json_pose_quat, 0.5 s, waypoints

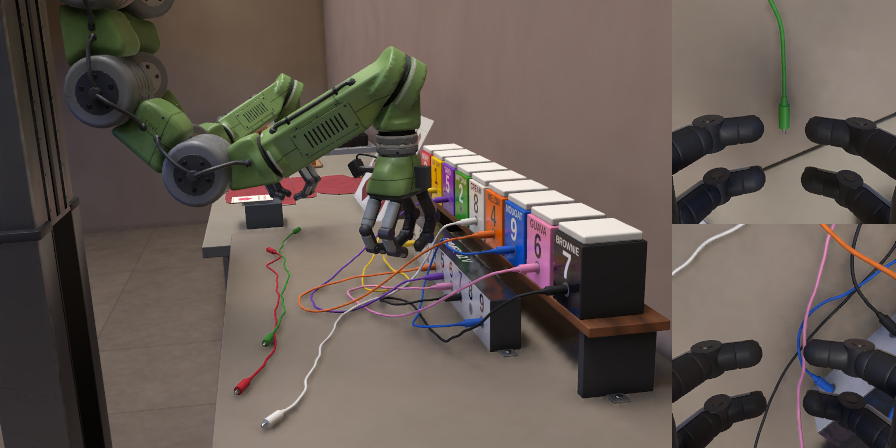R 487 -274 140, 0 0 -100, 74 67 1, 23, tips 19 -20 130, 18 20 130, -18 20 130, -18 -20 131. L 364 425 86, 0 0 -100, -88 47 0, 24, tips 18 20 131, 18 -20 130, -18 -19 131, -18 19 131. Base. Camera 288 -1287 447, 10 97 -24, 99 -12 -5
{"right": {"position": [0.487, -0.274, 0.140], "rotation": [0.001, 0.405, 0.914, 0.003], "gripper": 0.023, "thumb": [0.019, -0.020, 0.130], "index": [0.018, 0.020, 0.130], "middle": [-0.018, 0.020, 0.130], "ring": [-0.018, -0.020, 0.131]}, "left": {"position": [0.364, 0.425, 0.086], "rotation": [0.001, -0.514, 0.858, -0.001], "gripper": 0.024, "thumb": [0.018, 0.020, 0.131], "index": [0.018, -0.020, 0.130], "middle": [-0.018, -0.019, 0.131], "ring": [-0.018, 0.019, 0.131]}, "base": [0.000, 0.000, 0.000]}

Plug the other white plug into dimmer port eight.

{"right": {"position": [0.405, -0.355, 0.118], "rotation": [0.000, 0.659, 0.752, 0.001], "thumb": [0.019, -0.021, 0.130], "index": [0.018, 0.019, 0.130], "ring": [-0.018, -0.020, 0.130]}, "left": {"position": [0.364, 0.425, 0.087]}}
